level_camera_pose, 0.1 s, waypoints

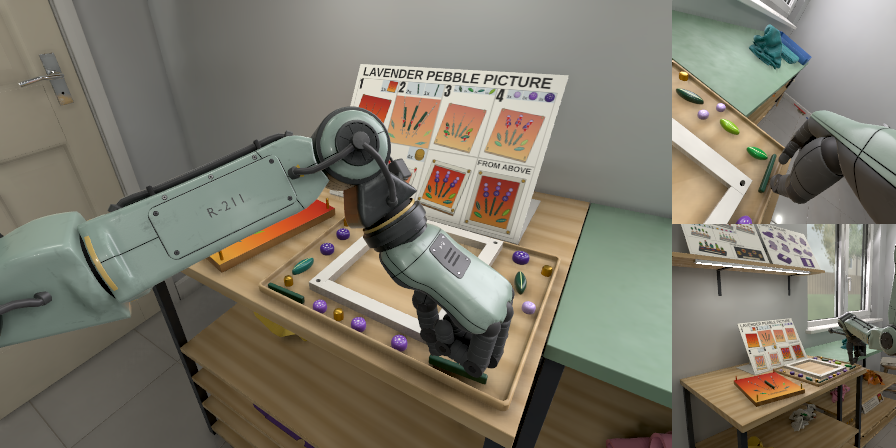R 117 364 303, 1 100 0, 84 0 -54, 9, tips 19 36 149, 21 76 150, 8 52 89, -14 49 79. Base. Camera 416, -3 52 85, 100 6 0
R529591326501600500584500446009t500500500i500500500m500500500r500500500 B500500500

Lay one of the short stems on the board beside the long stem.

R529591326501600500584499446009t499501499i500500499r500500498
